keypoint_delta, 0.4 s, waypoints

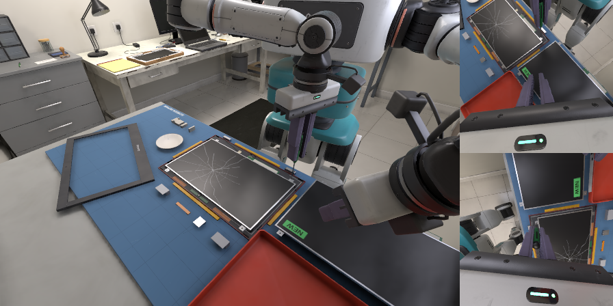R 151 340 436, 0 100 0, -88 0 -48, 13. L 169 324 250, -14 87 48, 96 0 29, 14. Base. Camera 443, -1 61 79, 100 2 0

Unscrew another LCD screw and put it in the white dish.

R500498499490500479510500522 L500500500
